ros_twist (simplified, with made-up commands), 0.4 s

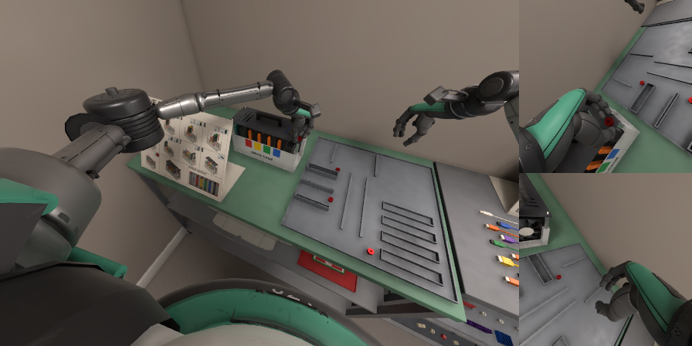R 609 -274 236, 0 -1 -100, 96 27 -1, 28, tips 15 25 124, 24 68 125, 7 68 125, -10 40 66, -21 39 60. L 594 29 185, 0 0 -100, -83 55 0, 24, tips 16 -27 124, 24 -67 125, 7 -65 125, -9 -40 60, -22 -40 55. Base. Head 17 49. Camera 86 22 570, 61 19 -77, 28 -96 -1

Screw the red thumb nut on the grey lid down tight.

right_twist: {linear: {x: 0.000, y: 0.000, z: 0.000}, angular: {x: 0.00, y: 0.00, z: 0.00}}
right_gripper: {position: 0.028}
right_thumb: {thumb_x: 0.000, thumb_y: 0.000, thumb_z: 0.000}
right_index: {index_x: 0.000, index_y: 0.000, index_z: 0.000}
right_middle: {middle_x: 0.000, middle_y: 0.000, middle_z: 0.000}
right_ring: {ring_x: 0.000, ring_y: 0.000, ring_z: 0.000}
right_little: {little_x: 0.000, little_y: 0.000, little_z: 0.000}
left_twist: {linear: {x: 0.004, y: 0.001, z: -0.001}, angular: {x: 0.00, y: 0.00, z: 2.00}}
left_gripper: {position: 0.024}
left_thumb: {thumb_x: -0.003, thumb_y: 0.000, thumb_z: 0.000}
left_index: {index_x: 0.000, index_y: 0.004, index_z: 0.001}
left_middle: {middle_x: 0.000, middle_y: 0.000, middle_z: 0.000}
left_ring: {ring_x: -0.001, ring_y: -0.001, ring_z: 0.005}
left_little: {little_x: -0.001, little_y: 0.000, little_z: 0.006}
cmd_vel: {linear: {x: 0.000, y: 0.000}, angular: {z: 0.000}}
head: {pan: 0.00, tilt: 0.00}
